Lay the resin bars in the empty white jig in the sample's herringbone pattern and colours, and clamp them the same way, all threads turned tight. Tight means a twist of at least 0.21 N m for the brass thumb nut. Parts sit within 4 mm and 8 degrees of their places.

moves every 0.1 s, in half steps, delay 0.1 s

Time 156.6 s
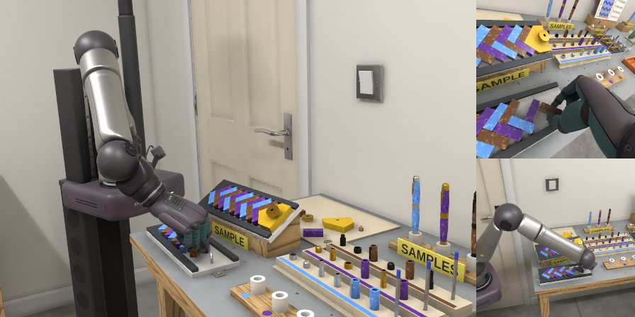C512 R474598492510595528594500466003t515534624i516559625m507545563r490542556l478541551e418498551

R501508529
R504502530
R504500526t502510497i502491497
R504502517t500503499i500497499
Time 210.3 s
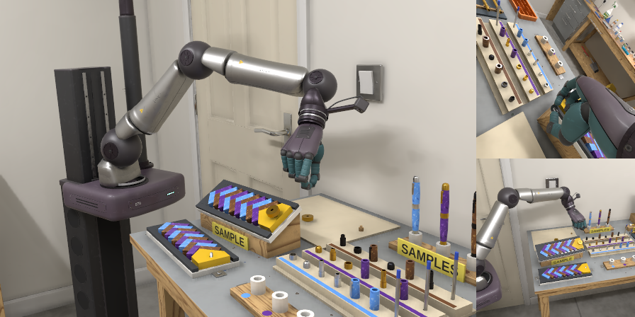C512 R530572506500600500458500409005t517532607i519560608m506545565r490541558l479541553e466499584

R370502448500456500500
R374518450500456500500
R382538451500460500500
R391560455500464500500
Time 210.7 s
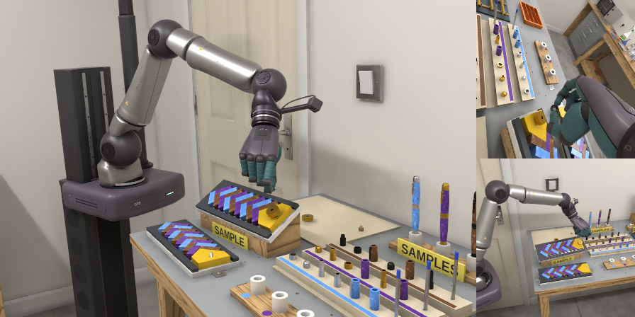C512 R508573497500600500483500401005t517532607i519560608m506545565r490541558l479541553e450489583

R402574460500466500500
R407582462500468500500
R415578465498472499500
R422572468498474499500
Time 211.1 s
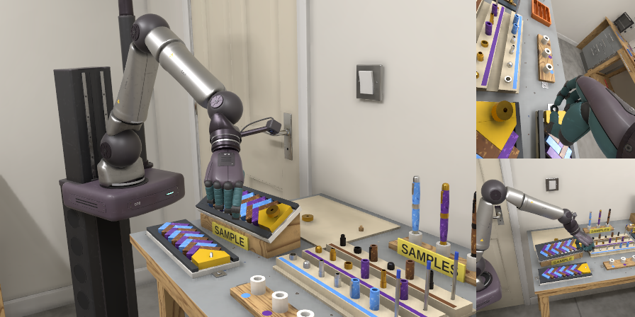C512 R491586489499600500503500400005t517532607i519560608m506545565r490541558l479541553e444488578

R440554476498480499500
R464530487
hold
hold
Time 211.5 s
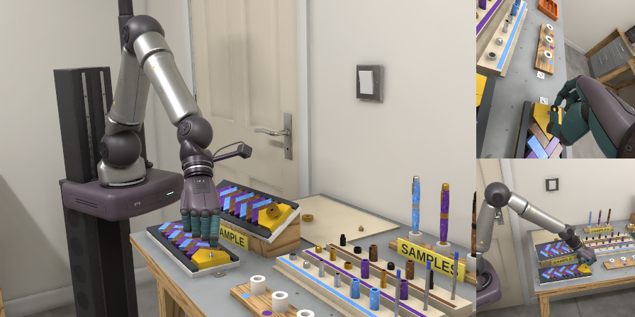C512 R482594485500600500514500401005t517532607i519560608m506545565r490541558l479541553e441489574

R497500501
hold
R497502501
R497512501
R497522501
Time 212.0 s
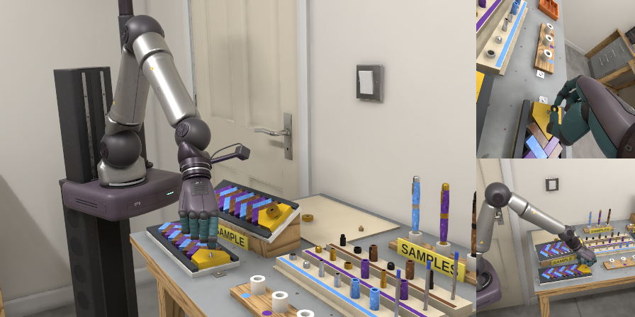C512 R482595485500600500514500401005t517532607i519560608m506545565r490541558l479541553e441489574

R497524501
R497520501
R499516502
R499514502t501502499i500497499r500501499
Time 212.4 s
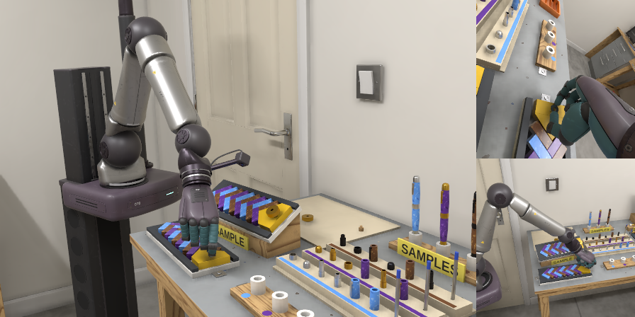C512 R482599485500600500514500401005t517532607i519560608m506545565r490541558l479541553e444491573

Rt500501500i500499500
Rt500499500i500501500r500499500
Rt500497500i500504500r500499500
Rt500494500i500506500
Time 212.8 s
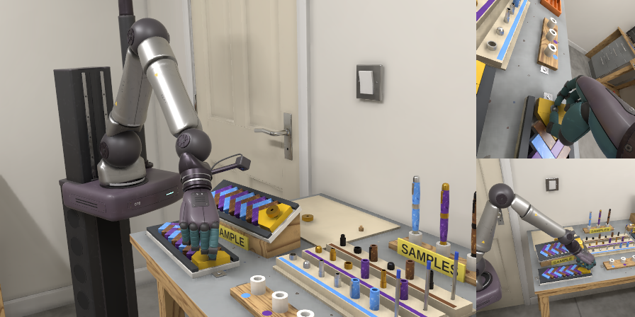C512 R482600485500600500514500401006t518532607i519560608m506545565r490541558l479541553e445491573

Rt500496500i499506500m500499504r500500502l500499502
Rm500499507r500498503
Rm500499507r500499506l500499505
Rm500500505
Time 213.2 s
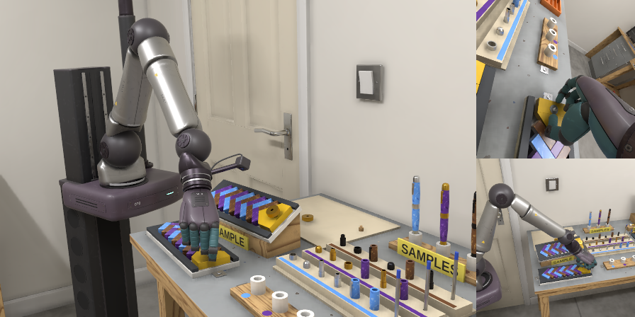C512 R482600485500600500514500401013t518527607i518567608m506544570r490540560l478540555e445491573

R497486501l501499504
R497472501r500500502l500500502
R498460499m500500501r500500502l500500501
R499460502
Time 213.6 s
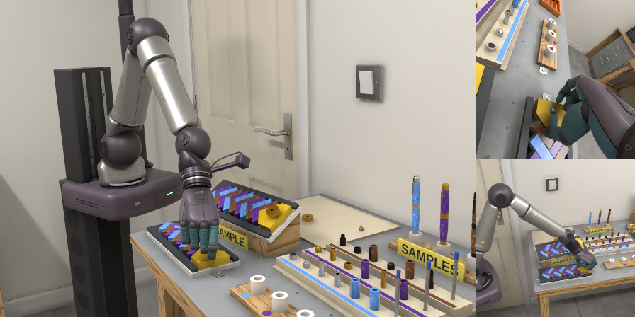C512 R482598485500600499514500401013t518527607i518567608m506544573r490540565l478539559e443490574

R500470500
hold
hold
R497498501
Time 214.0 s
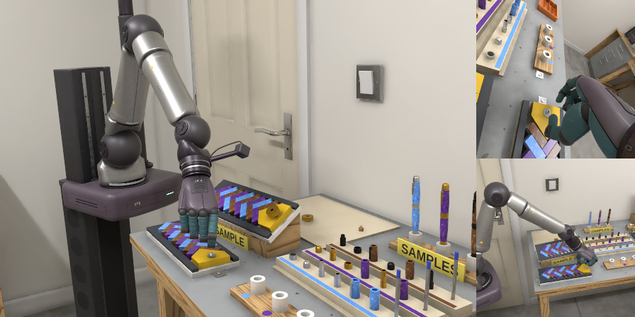C512 R482593485500600500514500401013t518527607i518567608m506544574r490540566l478539559e441489575

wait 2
Rt500499501i500501502m500500501
Rt500494508i499509510m499501511
Rt500480517i501523517m498514535
Rt499469515i504530513m499537546
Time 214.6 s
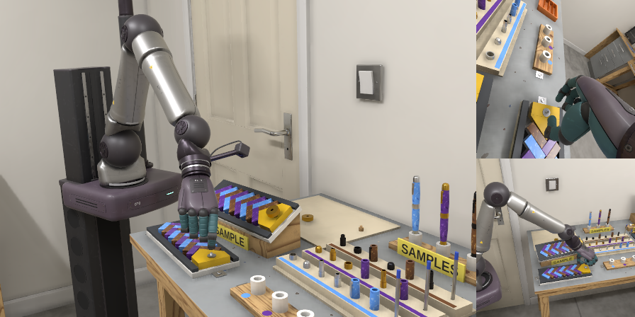C512 R482593485500600500514500401028t518519617i517579620m505545591r490540566l478539559e441489575

Rt500470507i506526504m501557535
Rt498481500i505513500m502546515
Rt498492498i503505499m501527502
hold
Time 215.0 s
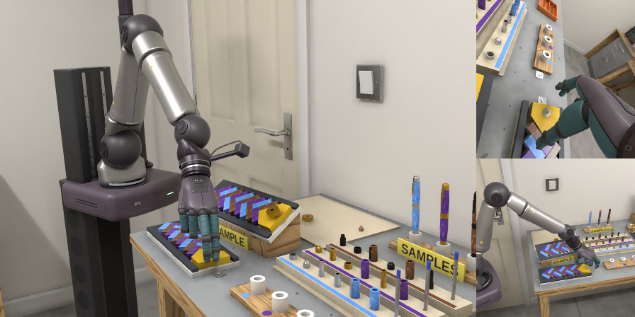C512 R482593485500600500514500401096t516488623i523604625m506603626r490540566l478539559e441489575

hold
R510474513501496498500t500512501i500488501m500489499
R523448527501490498500t500516501i500488501
R546428550500482500500t500514501i500488500m500489500
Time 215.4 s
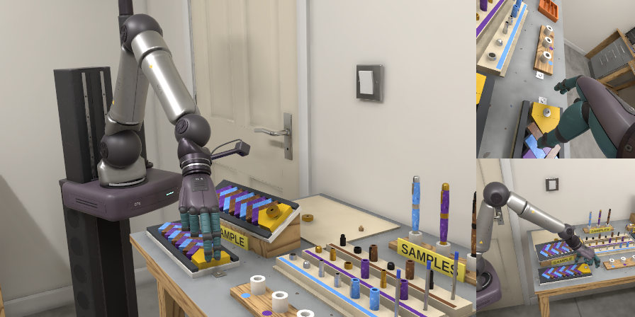C512 R483590487500600500516500401082t515499624i523595626m506597625r490540566l478539559e439487576

R564426569500474500500t500512500i500490499m500488500
R577428584500470500500t500513500i500489500m500488500
R580430587500470500500t500513500i500488500m500488500
R583438590500468500500t500511500i500488500m500488500
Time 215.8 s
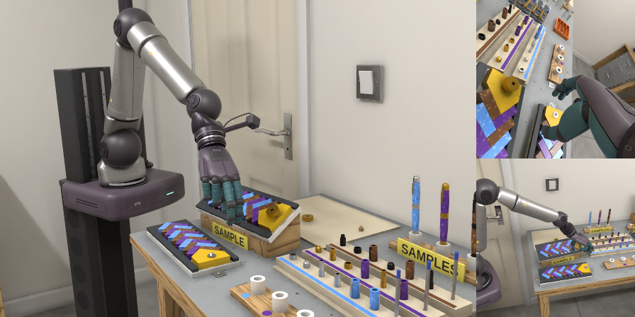C512 R495578500500600500531500405052t515515625i523581625m506583625r490540566l478539559e433483584

R588450595502466501500t500499500i500499500m500499500
R590468598502464501500t500504499i500498499m500497499r500501498l501500499
R592484599500464500500t500499500i500499500m500499500r500501500l501500500
R592502599501464498500t500505500i500496500m500496500r500500499l500500499e508502501
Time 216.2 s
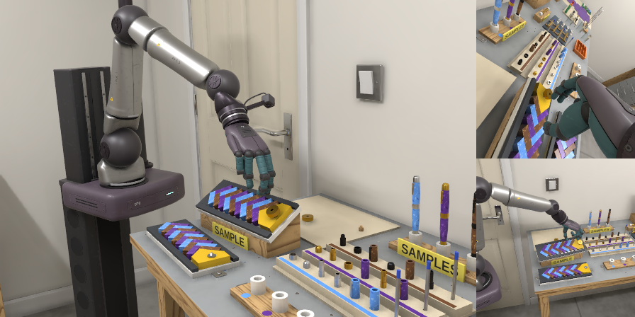C512 R511571516500600500550500413042t515519624i523576625m506577625r490540565l479539559e432482589

R590518598501466498500t500502500i500497500m500496500r500500501l500500501
R583546590501468498500t500503500i500499500m500499500
R573568582500470500500t500507499i500497500m500497500r500500498l500500498
R564584574500474500500t500501500i500499500m500499500r499500500l501500500
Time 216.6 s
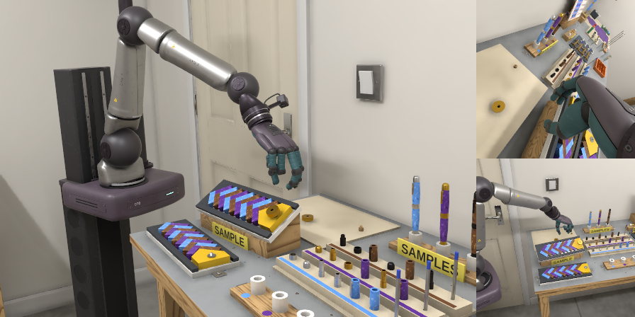C512 R526577532500600500566500425035t515523624i523573625m506574625r490540565l479539559e437483588

R558586567500476500500t500505499i500497499m500496499r500500499l500500499
R555584563501478498500t500496500i500501500m501500500r500500502l500500501
R550576556501480498500r500500501l500500501
R533552538501486498500m500501501
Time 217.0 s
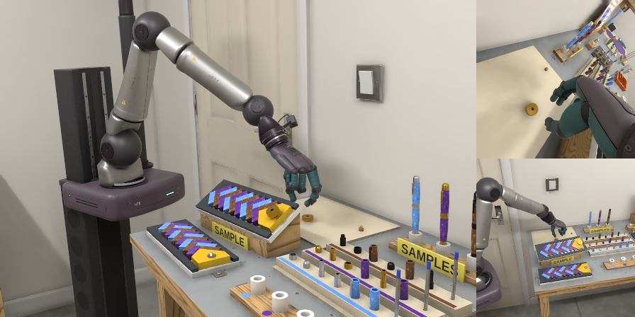C512 R536592543500600500576500435035t515522624i523572625m507572625r490540566l479539559e448488586

hold
hold
hold
hold
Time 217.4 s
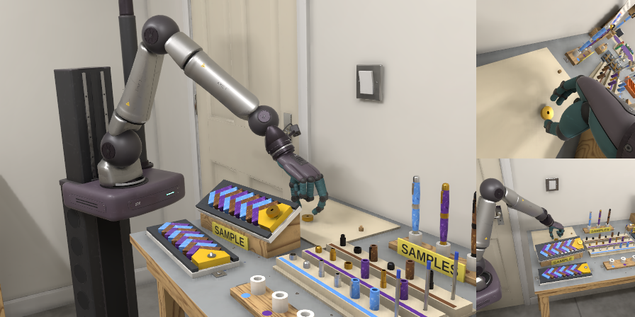C512 R538595545500600500578500437037t515521624i523573625m506572626r490540566l479539560e450489586

R498518499
R498534499t500504501i500496501m500494500
R498536499
R497522501t500505500i500495500m500494500
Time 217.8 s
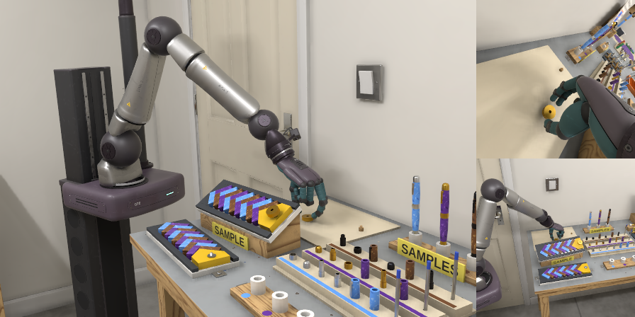C512 R539600545500600500578500437030t515524625i523570626m506568626r490540566l479539560e453490586

Rt500506500i500493500m500494500
Ri500493500m500494500
Rt499500500i500493500m500499500
Rt500504499i500497499m500498499
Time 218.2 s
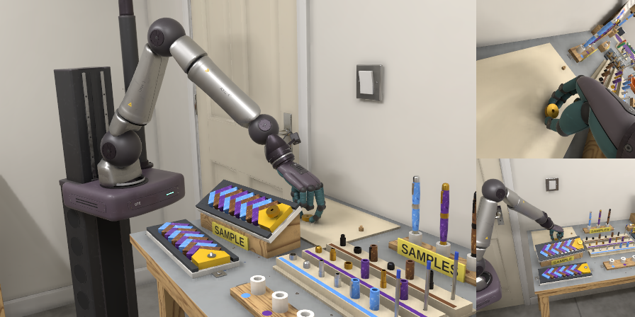C512 R538601545500600500578500437023t515525625i524563626m506564626r490540566l479539560e454490587

Rt501511497i500496498m500496498r500500499l500500499
Rt502517496i499495498m500493497r500500497l501500497
R498484499t501512497i499495499m500494498
R496456498r500500497l501501497
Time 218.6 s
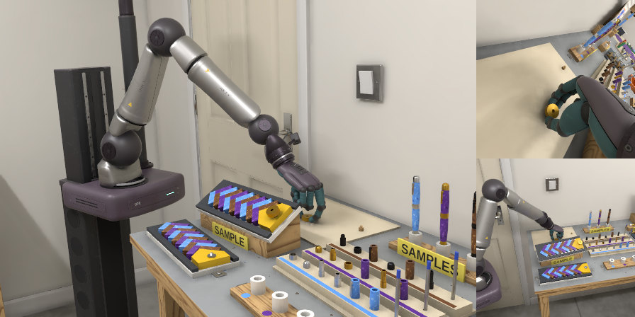C512 R538601545500600500578500437021t515527624i524563626m506564626r490540563l479539557e454490586

R491428492500502500500i499495498r500500497
R478410480500508500500l500500498
R460408461500514500500r500500497l500500498
R444412443500520500500
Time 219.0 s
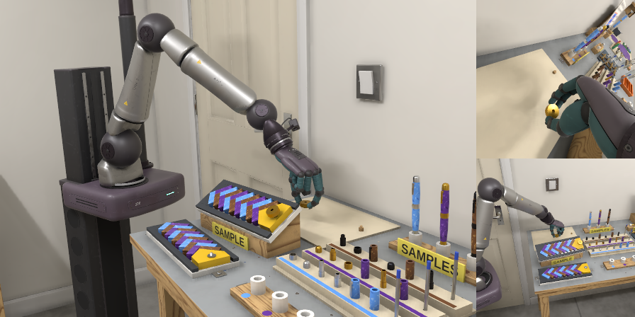C512 R536587542500600500575500434021t515527624i524563625m506564626r490540560l479540554e445486586

R431416429500526500500t501511497r500501497l500501498
R424418424500528500500
R420426417500530500500
R414444412500532500500r500501499l500501498
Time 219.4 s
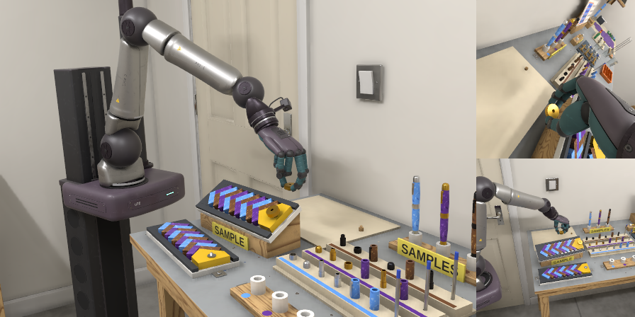C512 R524574529500600500564500423021t515527624i524563625m506564626r490541558l478541552e435482589

R410468406500534500500
R406490405500534500500
R406512405500534500500r500501499
R408528406500534500500e500506474
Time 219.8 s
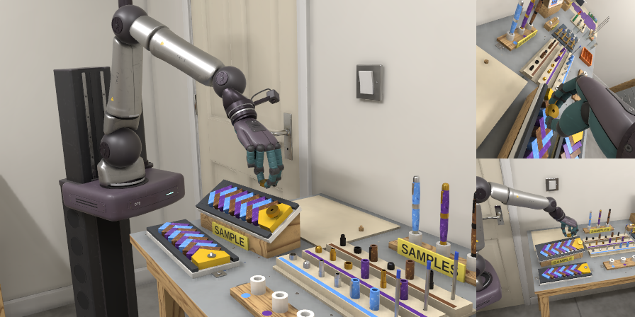C512 R508570513500600500547500412021t515527624i524563625m506564626r490542557l478542551e431482588

R413544410500534500500
R417554414500532500500
R422562423500530500500
R425566426499528502500
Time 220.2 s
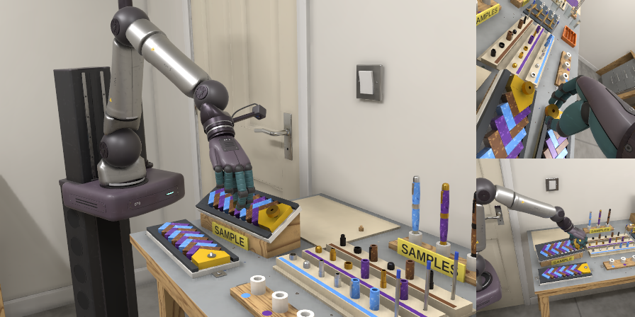C512 R494579498501600500529500404021t515527624i524563625m506564626r490542556l478542551e434484582

R432562431499526502500
R437556438500522500500
R451542453498516499500
R471524472498510499500
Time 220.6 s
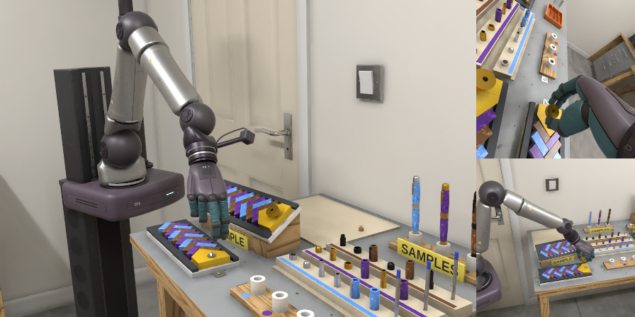C512 R484589487500600501516501401021t515527624i524563625m506564626r490542556l478542551e438487576

Rt502511498m499493497r499501499
hold
R497498501
hold
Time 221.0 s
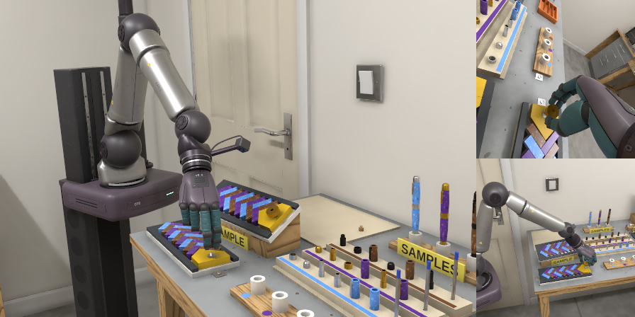C512 R482591486500600500514500401021t516527625i524563625m506563625r490543556l478542551e439488575

R497500501t501514496i499494498
R499508502t501516495i499493498m500492497
R499518502t501517495
R499520502t501516496
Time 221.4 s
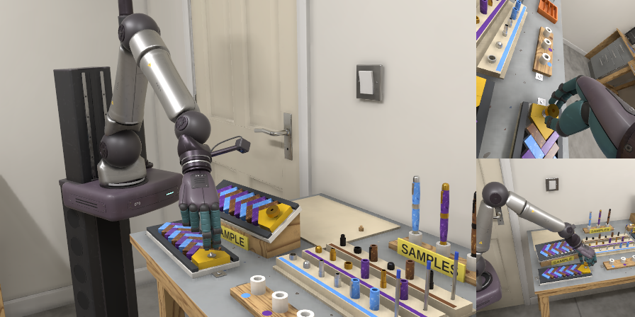C512 R482592486500600500514500401020t517528624i524563625m506563625r490543556l478542551e440488575

R500516500500506500500i499492498
R499508502500538500500
R497502501500576500500e574522521
R500498500500604500500
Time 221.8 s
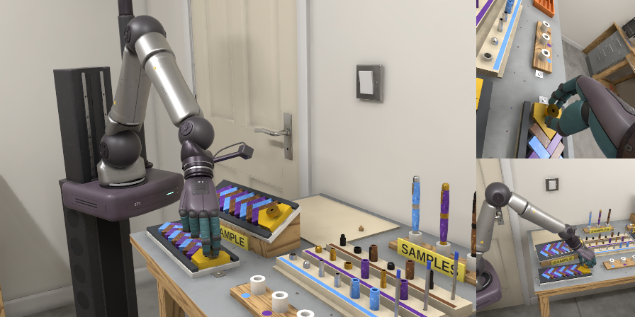C512 R482594486500600501496501400020t516528624i524563625m506563625r490543556l478542551e446490576

R498498499499614502500t502518495i498492498
R498498499499618502500t502520494i498491497m500490496
R497498501499618502500t503522493i498490497
R497500501500618500500
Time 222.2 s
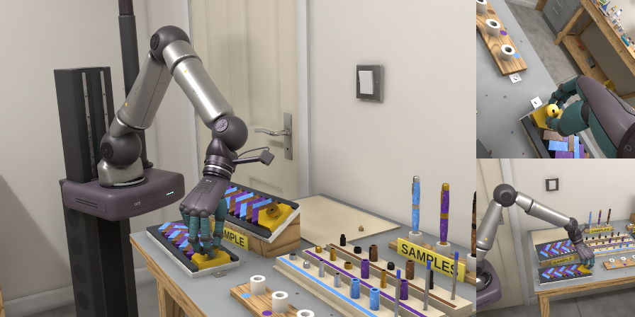C512 R482594486500600500434500425020t514528624i524562625m506563625r490543556l478542551e461499576

R497500501500618500500m500489495
R497500501500618500500
R497500501500618500500
R498500499502618501500
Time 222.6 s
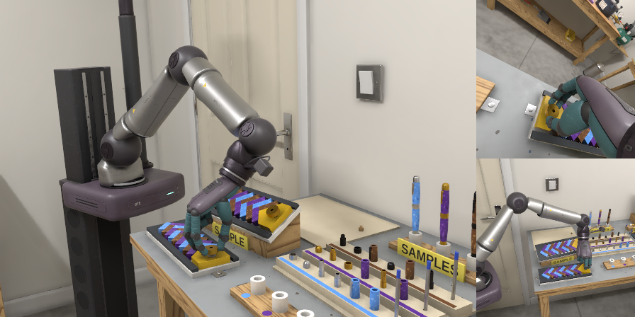C512 R482594486500600499401500485019t514528624i524562625m506563625r490543556l478542551e470512567

R498500499503612499500
R496500500503580499500
Rt506522493
R497498501
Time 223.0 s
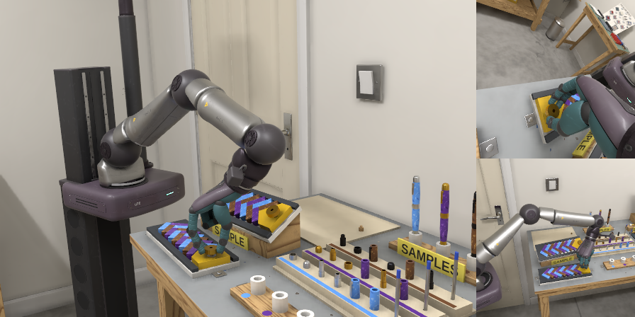C512 R482594486499600500407500535019t514528624i524562625m506563625r490543556l478542551e471523556

hold
hold
hold
R498498499500460500500t502511497i499495498m500494498
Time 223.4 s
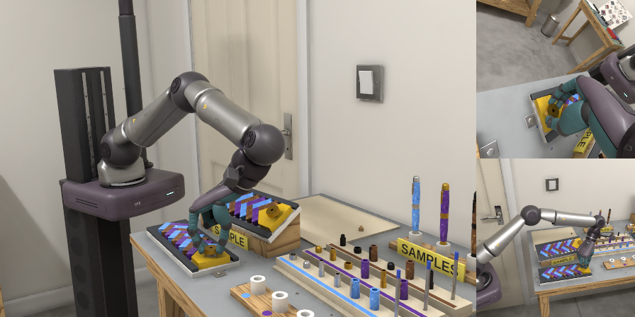C512 R482594486500600500407500537019t515528624i524563626m506563625r490543556l478542551e471524555

R498498499500418500500t499500500i500499500m500499500e500440556
R498498499500386500500t500498500i500502500m500502500
R498498499500374500500t500496500i500504500m500504500
R499500502500372500500t500495500i500508500m500507500r500499502l500499501
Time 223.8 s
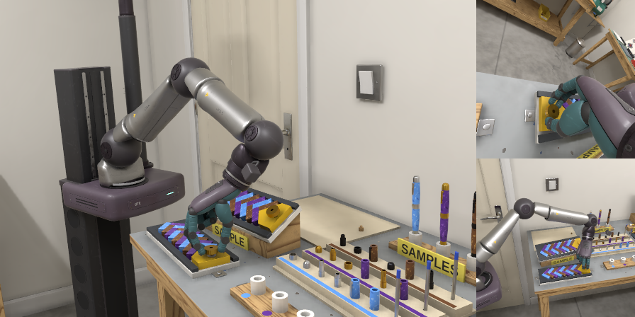C512 R482594485500600500402500483025t515525625i524565625m506566625r490543556l478542551e470512566

R498498504500372500500i500506500m500505500r501497503l501498505
R498498504500372500500t500499500r500498506l500499504
R498498504498374499500t500507500i499494500m500494500r500499509l501499507
R499500502498374499500i499494500m500494500r500500507
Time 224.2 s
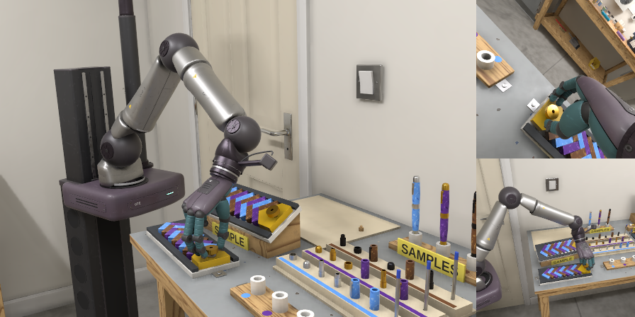C512 R482594485500600501440501420031t515524625i524569626m506569626r490540562l478540556e460498576

R498500504498380499500t500506500i500494500m500494500
R499500502498414499500t500505499i500499499m500499499
R497498501498462499500t500512496i499496498m500497497r500500498l500500498
R500498500498530499500t501519494i499492497m500494496r500500497e521510502
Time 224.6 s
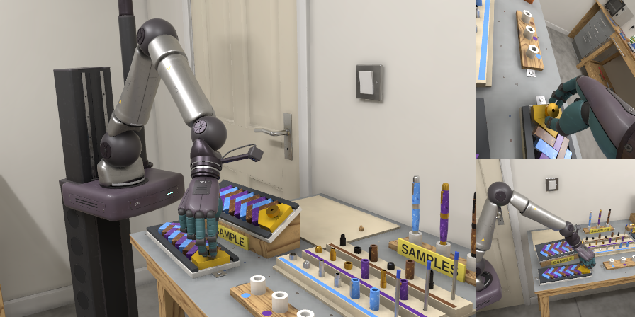C512 R482595486500600500490500401022t516528624i524565625m506565625r490540566l479539559e449491577

R498496499500588500500t501521493i499491497m500492497r500500497l501500497
R498496499500624500500t502526490i498488496m500489496r500500497
R496496498500638500500t504527489r500500497l501501498
R496498498499642502500t504528489i498487496m499487495r500500497l500500498
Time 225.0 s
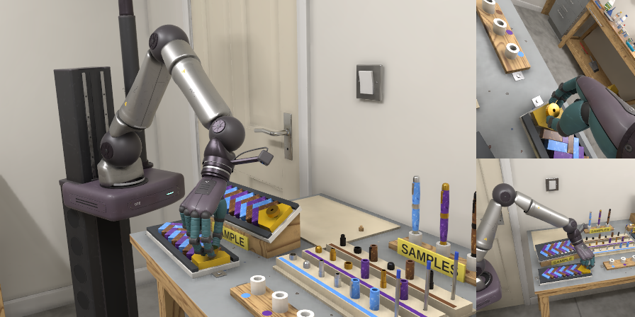C512 R483595486501600501436501423019t514529624i523563624m507564624r490540562l479540556e461498576

R496498500499642502500t504526490i498488496m499488495r500500497l500500498
R496498500499644502500t504525491i498489497m499489496l500500498
R497498501500628500500t503519494i499492498m500492497
R497496501502550501500t501506498i500497499m500497499r500500501l500500501
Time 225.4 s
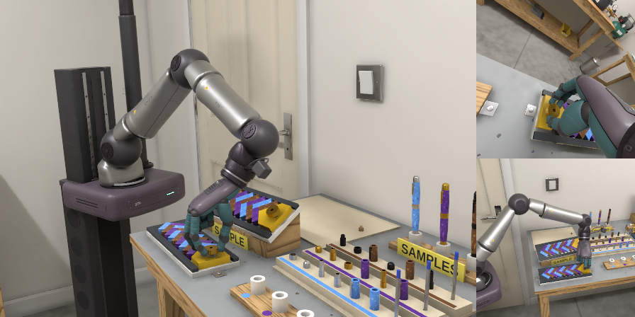C512 R483595486500600499400500494019t514529624i524563625m506564625r490540559l479540553e471515565

R496496500502462501500t500499500i500501500m500501500e489472521
R497496501500396500500t501497500i500503500m500503500
R497496501500368500500t500496500i500505500m500505500
R498498504500360500500i500503500m500503500
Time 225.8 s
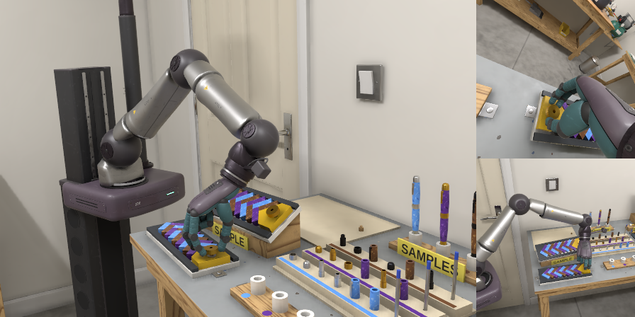C512 R482594485500600500410500457027t514525624i524566625m506567625r490540560l478540554e468506571

R498498504500358500500t501501501i500497501m500496501r500500506l500499505
R498500504500358500500t501501501i500497501m500496501
R498500504498366499500t501501500i500496500m500496500
R499500502498406499500t501512497i499495498m500496498r500501500
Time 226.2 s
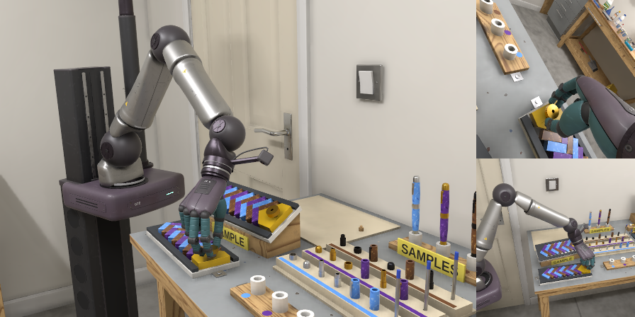C512 R482595486500600501470501404025t515525625i524564626m506564626r490540566l478539559e454493578

R499498502498458499500t502521494i499491497m500492496r500500497l501501498
R500498500500528500500t502527491i498487496m500489495e519510502
R500496500500586500500t503528490i498485495m500489495r500500497l501501497
R500496500498624499500r500500497
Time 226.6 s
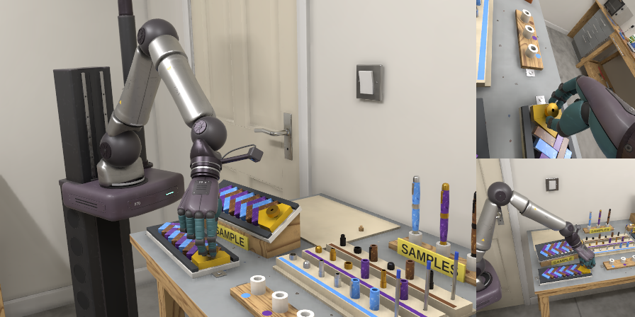C512 R482595486500600501471501404019t513528624i524563625m506562624r491540563l479540557e453493577

R500498500498638499500t505526491i498487496m500490496l500500498
R500498500498642499500t506523493i498489497m499492497r500500497l500500498
R500498500500644500500t507519495i498492498m499494498l500500498e569598432
R500498500500644500500t508517496i498493498m500495498r499500497l500501498
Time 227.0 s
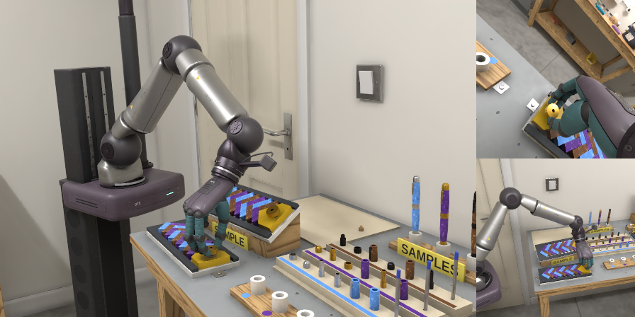C512 R482595486501600500410500456019t511528624i524563625m506563624r491540559l479540554e468506572

R498498499502636501500t507513497i498494498m500496499r499501498l500501498
R498498499502596501500t507510498i499495498m500497499r500501498l500501498
R498500499502552501500t506508498i499495498m500497499l500501498
Rr500501499
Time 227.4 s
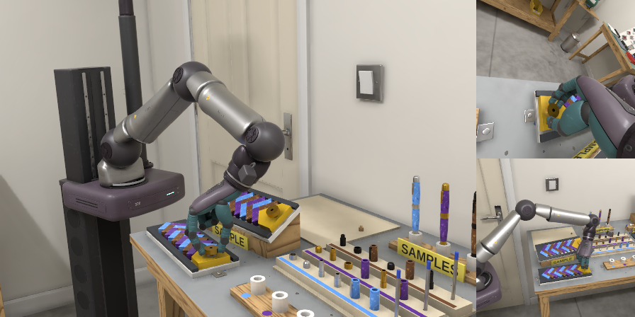C512 R483595486500600500401500515021t514528624i524564625m506564625r490541557l478542552e472519560

Rt505509498i499493498m500495498
R496498498t505513497i498491498m500494498r499502499
Rt505515496i498490497m500493497
R496498498500482500500t502508498i499495499m500497499r500501500
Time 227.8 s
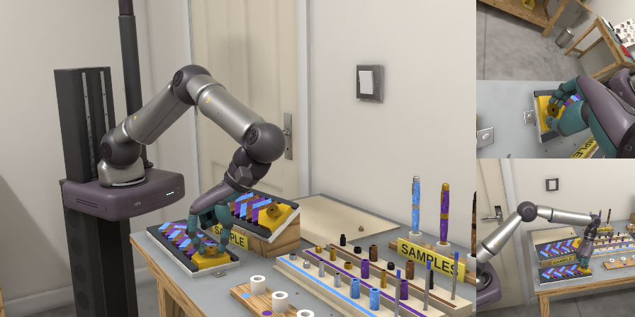C512 R483595486500600500401500517020t514528624i523564626m506563625r490543556l478542551e472520560

R496498498498446499500t500499500i501500500m500501500r501499500
R496498498498412499500t500498500i501503500m500503500
R498496499500394500500t500496500i500505500m500504500r500499500
R499498502500390500500t500496500i500505500m500504500e462420562
